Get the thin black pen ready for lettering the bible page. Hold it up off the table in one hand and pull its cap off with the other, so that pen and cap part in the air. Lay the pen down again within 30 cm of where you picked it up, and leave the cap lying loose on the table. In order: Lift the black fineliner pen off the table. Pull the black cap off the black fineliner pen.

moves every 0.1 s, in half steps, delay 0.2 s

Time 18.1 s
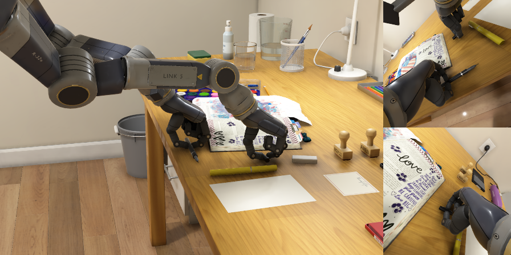C520 R538637563499600500598501520001t517534607i519555608m506545563r490543556l478542551e439579532 L496638583500600500402500481000t519464606i520445608m506455562r490457556l478458551e411586632

hold
Rt501509495i501493496 Lt501493497i501508495
Rt500499500i500499500 Lt501500500i500501500
Rt500498500i500501500 Lt500502500i500499500
Rt500497501i500503500 Lt500503501i500497500
Rt500496500i500504500 L500500498t500503500i500496499
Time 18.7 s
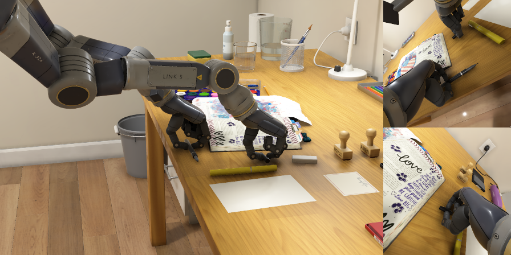C520 R538637563500600500598500520002t517534607i519556608m506545563r490543556l478542551e439580532 L496638583501600500402500481001t519465606i519444608m506455562r490457556l478458551e411586632

Rt500493501i499510500m500499503r500499502l500499501 Lt499507500i499490499m500501503r500501502l500501501
Rt500493499i499510499m500499506r500497503l501497503 Lt498509501i498490500m500501506r500500504l501503503
Rt500497499i498509499r500498506l500499504 Lr500501504l500501504
Ri499503500m500500506r500499504l500499503 Lt499502500m500500506r500503504l500501503
Rm500500505r500500503l500501504 Lm500500506r500503504l500501506
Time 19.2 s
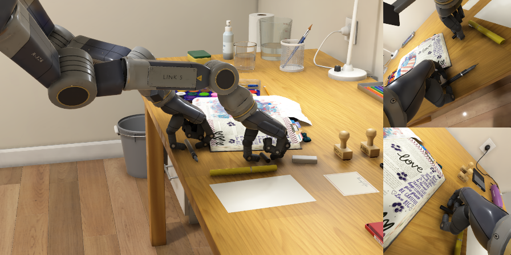C520 R538638563499600500598501520015t517525607i518567608m506544567r490541558l479540553e439580532 L496638583501600500402500481014t518474607i518434608m506456566r490457559l478460553e411586632

Rm500499505r500500502l501499504 Lr500501504
Ri500499500r500500502l501499504 Lt500499499m500501503r500499504
Rr500500502 Lt500499500r500500502
Rr500500502 Lr500500502
Rr500500502l500500501
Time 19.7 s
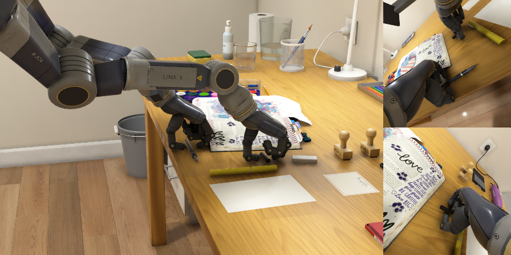C520 R538638563499600500598501520015t517526606i517568608m506543574r490540563l479539559e439580532 L496638583501600500402500481015t518474606i518432608m506456574r490459565l478461559e411586632

R500488498r500500502 L498488498i499500500
R500468498 L498468498
R495442497 L496444501
R491422494 L490424500e518478517
R481414490 L478414501e515476521
R470412482 L464412504e504480520
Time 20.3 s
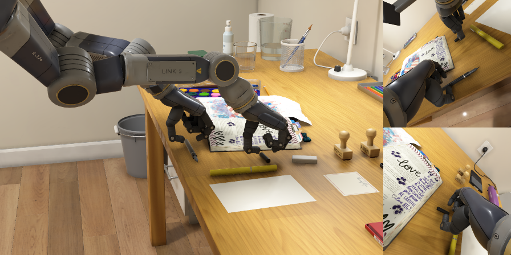C520 R538631563499600500598501520014t517526606i517568608m506543574r490540566l479539560e438579533 L496631583501600500402501481014t518474607i517432608m507457574r490460566l478461559e412585633

R460420476 L456420503e497484517
R457430472 L452430504e495486515
R467450478 L460452502
R483478489 L480478500
hold
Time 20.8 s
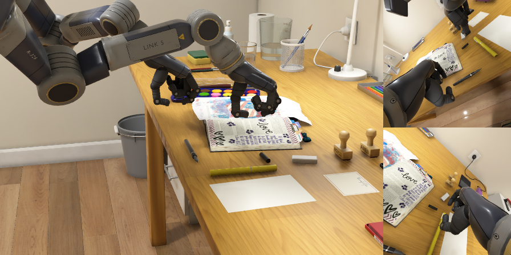C520 R530609558500600500598500520014t517526606i517568608m506543574r490540566l479539560e431580537 L486609584501600500402501481014t518474607i517432608m507457574r490460566l478461559e412580638

hold
hold
hold
hold
hold
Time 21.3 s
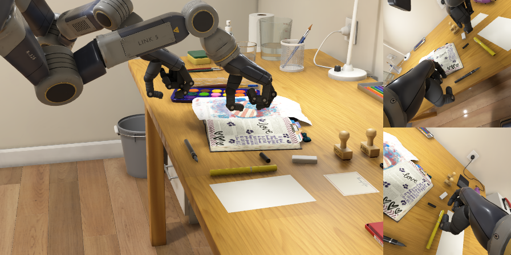C520 R528606557499600500598501520014t517526606i517568608m506543574r490540566l479539560e431580537 L484607584501600500402500481014t518474607i517432608m507457574r490460566l478461559e412580639

hold
hold
hold
hold
hold
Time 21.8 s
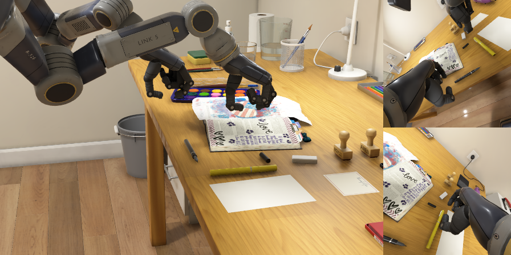C520 R528606557499600500598501520014t517526606i517568608m506543574r490540566l479539560e431580537 L484607584501600500402500481014t518474607i517432608m507457574r490460566l478461559e412580639

hold
hold
hold
hold
hold
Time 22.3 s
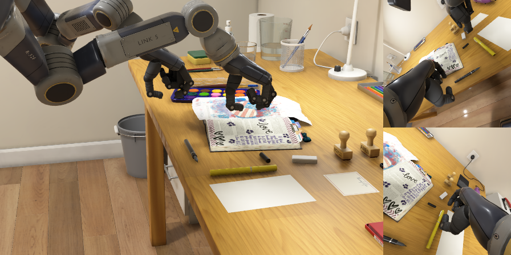C520 R528606557499600500598501520014t517526606i517568608m506543574r490540566l479539560e431580537 L484607584501600500402500481014t518474607i517432608m507457574r490460566l478461559e412580639

done
